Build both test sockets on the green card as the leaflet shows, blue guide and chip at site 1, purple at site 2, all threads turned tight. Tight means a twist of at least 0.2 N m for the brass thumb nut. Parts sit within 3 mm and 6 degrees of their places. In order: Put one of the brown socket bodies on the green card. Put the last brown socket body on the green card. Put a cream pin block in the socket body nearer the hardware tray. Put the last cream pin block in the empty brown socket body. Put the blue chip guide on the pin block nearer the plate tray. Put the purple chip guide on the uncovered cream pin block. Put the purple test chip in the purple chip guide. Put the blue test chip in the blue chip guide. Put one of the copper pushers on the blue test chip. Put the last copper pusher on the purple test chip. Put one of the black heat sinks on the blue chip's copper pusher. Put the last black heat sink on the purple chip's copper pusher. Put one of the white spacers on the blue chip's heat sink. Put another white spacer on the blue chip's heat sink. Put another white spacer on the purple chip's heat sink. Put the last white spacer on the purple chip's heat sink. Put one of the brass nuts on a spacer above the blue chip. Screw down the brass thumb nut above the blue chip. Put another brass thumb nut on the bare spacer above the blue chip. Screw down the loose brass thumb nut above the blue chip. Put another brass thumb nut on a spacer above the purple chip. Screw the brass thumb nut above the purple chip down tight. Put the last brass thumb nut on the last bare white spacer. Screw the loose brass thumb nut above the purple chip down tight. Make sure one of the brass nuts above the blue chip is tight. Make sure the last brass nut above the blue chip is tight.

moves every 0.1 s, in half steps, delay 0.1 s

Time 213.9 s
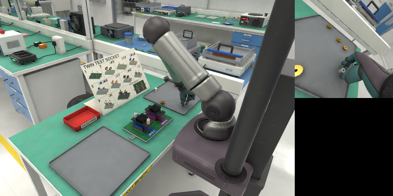C532 R558664500500600500562500579011t514533625i524559626m506559626r490540566l479539560e509543435

Rt501511497m500495498
Rt501511497i499495498m500494498r500500497l501501497
Rr500500497l501500497
hold
Rt502509497m500495498r500500497l500500498
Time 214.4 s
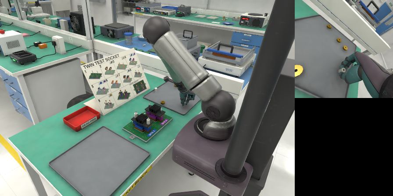C532 R558664500500600500562500579007t514535624i524558625m506558625r490540562l479540556e509543435

Ri499496499r500501497l500500498
R501488498t501508498
R501468498r500501498l500501498
R498442495r500501498
R493416489i500497499m499496498
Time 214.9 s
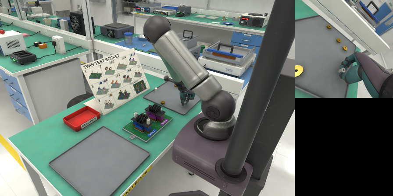C532 R558663500500600500562500578008t515535624i523558625m507558625r490541558l479540553e511541434

R478408473t501508497r500501499l500501499e590402426
R456412450501500498500t501507498r500501499e576412404
R435426431i499497499l500501499e561428392
R422434420503500499500t501509497i499496498m500495498r499501499e554440390
R420442414503500499500t502511497i499495498e560450396
